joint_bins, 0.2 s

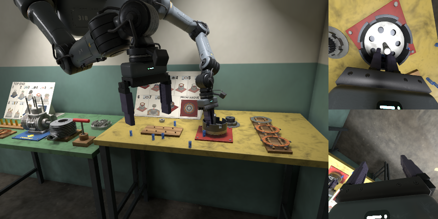R joints 39 -17 -2 67 -34 -109 -144, 603 -45 275, 2 3 -100, 15 -99 -3, 94. L joints -15 69 -29 106 -36 -34 -84, 294 424 53, 21 2 -98, 11 -99 0, 17. Torso joints 591. Base. Camera 1041 -244 431, -84 46 -29, 49 87 -4

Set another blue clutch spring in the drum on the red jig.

128 128 128 128 128 128 128 255 125 138 132 139 122 128 141 72 128 128 128 128
